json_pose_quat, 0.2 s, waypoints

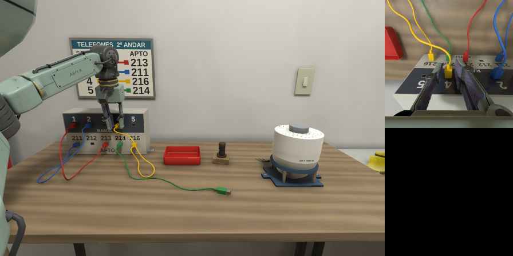R 848 143 144, 17 3 -99, -16 99 0, 28. Base. Camera 134 -243 362, 95 12 -29, 13 -99 1
{"arm": {"position": [0.848, 0.143, 0.144], "rotation": [0.085, -0.078, 0.993, 0.007], "gripper": 0.028}, "base": [0.000, 0.000, 0.000]}

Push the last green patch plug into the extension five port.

{"arm": {"position": [0.841, 0.136, 0.156], "rotation": [0.086, -0.078, 0.993, 0.007]}}
